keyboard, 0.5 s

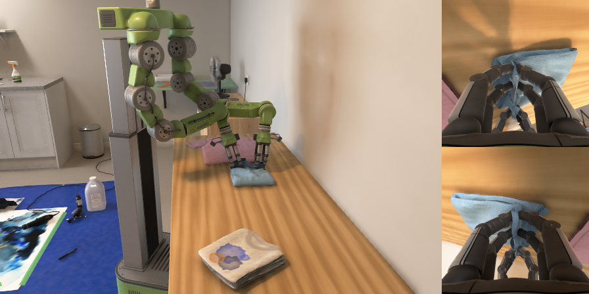R 69 637 1547, 30 92 -24, -5 27 96, 0, tips 18 -5 148, 18 11 147, -18 9 147, -18 -7 148. L 188 638 1555, -11 95 -28, 6 -28 -96, 0, tips 18 4 147, 18 -11 146, -18 -10 147, -18 7 148. Base. Camera 688, 0 34 94, 100 1 0

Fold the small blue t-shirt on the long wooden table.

R> a1 f13 w3 k3 l1 x1 L> f12 w3 k2 e1
